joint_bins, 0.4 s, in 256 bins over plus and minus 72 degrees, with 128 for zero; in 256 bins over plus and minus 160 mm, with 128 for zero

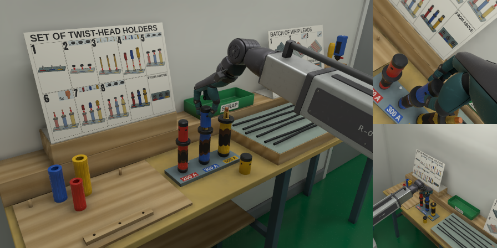R joints 10 101 101 8 -65 -14, 721 -82 202, 0 -1 -100, 100 5 0, 25, tips 15 27 122, 24 67 123, 6 69 123, -8 30 74, -17 31 65. Torso joints 594. Base. Camera 145 581 572, 64 -64 -43, -71 -71 1

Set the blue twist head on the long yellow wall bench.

136 127 162 161 105 64 29 128 128 128 128 128 128 128 128 128 128 127 125 127 128 124 128 128 128 128
